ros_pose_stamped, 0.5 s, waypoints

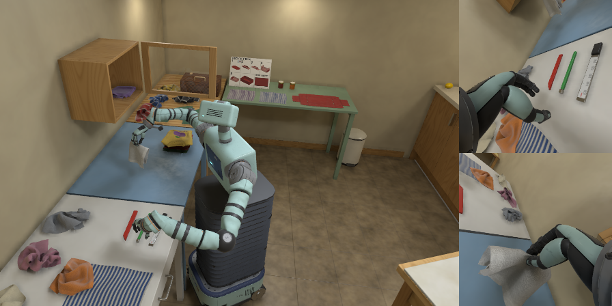R 419 -391 244, 24 4 -97, 95 19 24, 3, tips 8 27 105, 18 41 105, 5 45 107. L 542 199 141, 6 -13 -99, -41 90 -15, 42, tips 13 -12 104, 17 -66 105, 4 -67 105. Base. Camera 693 1263 1227, -40 -75 -54, -90 44 5
right_pose: {position: {x: 0.4187, y: -0.3906, z: 0.2436}, orientation: {x: 0.629, y: 0.768, z: 0.090, w: 0.079}}
right_gripper: {position: 0.0029}
right_thumb: {thumb_x: 0.0084, thumb_y: 0.0271, thumb_z: 0.1050}
right_index: {index_x: 0.0178, index_y: 0.0406, index_z: 0.1049}
right_middle: {middle_x: 0.0053, middle_y: 0.0448, middle_z: 0.1072}
left_pose: {position: {x: 0.5418, y: 0.1987, z: 0.1412}, orientation: {x: -0.214, y: 0.974, z: -0.072, w: 0.014}}
left_gripper: {position: 0.0421}
left_thumb: {thumb_x: 0.0126, thumb_y: -0.0119, thumb_z: 0.1044}
left_index: {index_x: 0.0174, index_y: -0.0663, index_z: 0.1050}
left_middle: {middle_x: 0.0036, middle_y: -0.0669, middle_z: 0.1052}
base: {forward: 0.0000, left: 0.0000, turn_left: 0.000}

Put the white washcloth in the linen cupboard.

right_pose: {position: {x: 0.3749, y: -0.5175, z: 0.3618}, orientation: {x: 0.801, y: 0.558, z: 0.124, w: 0.180}}
right_gripper: {position: 0.0000}
right_thumb: {thumb_x: 0.0148, thumb_y: 0.0511, thumb_z: 0.0964}
right_index: {index_x: 0.0161, index_y: 0.0281, index_z: 0.0989}
right_middle: {middle_x: 0.0045, middle_y: 0.0336, middle_z: 0.1020}
left_pose: {position: {x: 0.5418, y: 0.1987, z: 0.1412}, orientation: {x: -0.214, y: 0.974, z: -0.073, w: 0.014}}
left_gripper: {position: 0.0420}
left_thumb: {thumb_x: 0.0126, thumb_y: -0.0122, thumb_z: 0.1050}
left_index: {index_x: 0.0172, index_y: -0.0670, index_z: 0.1056}
left_middle: {middle_x: 0.0035, middle_y: -0.0667, middle_z: 0.1052}
